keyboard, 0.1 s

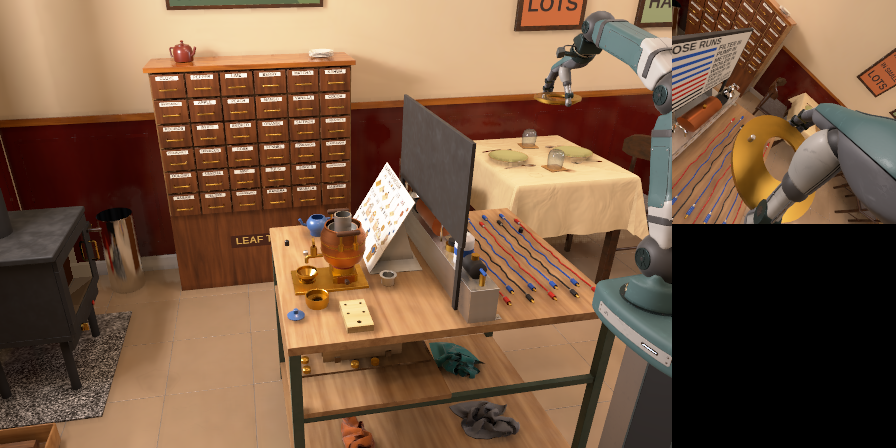R 633 344 1551, -2 100 2, -9 -2 100, 96, tips 15 -21 118, 21 114 120, 4 114 120. Base. Camera 974, 0 43 90, 100 1 0

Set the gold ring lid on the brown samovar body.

> a1 r8 s3
